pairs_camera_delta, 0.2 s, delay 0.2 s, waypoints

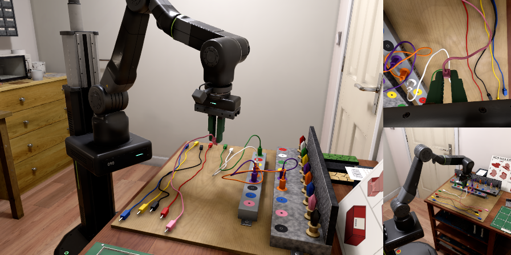R 66 26 799, -1 90 44, -86 -23 45, 11. Camera 407, 0 -95 -30

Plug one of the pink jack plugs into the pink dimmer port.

position x=-3 y=+11 z=-92 rotation rx=-15.6 ry=+1.6 rz=+9.8 grip=-11
